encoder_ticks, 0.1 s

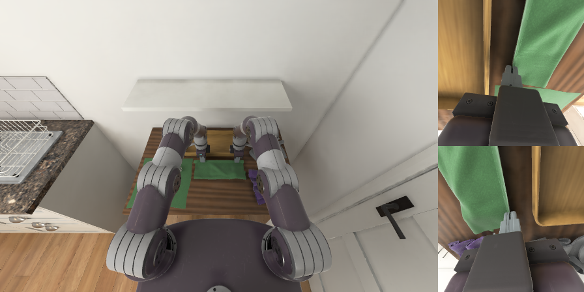R joints -10 80 -17 81 1 40 -82, 537 -106 34, -8 0 -100, 100 1 -8, 2. L joints -11 74 -2 72 1 42 -80, 538 96 34, -9 0 -100, -100 0 9, 2. Torso joints 807. Base. Head 0 52. Camera 20 0 836, 61 0 -79, 0 -100 0
1939,2962,1853,2974,2060,2503,1118,2,1927,2886,2022,2863,2062,2527,1133,2,807,0,0,2048,2049,2640

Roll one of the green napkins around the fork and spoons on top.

1939,2975,1853,2955,2059,2508,1118,3,1928,2901,2018,2843,2061,2535,1131,3,807,0,0,2048,2049,2640
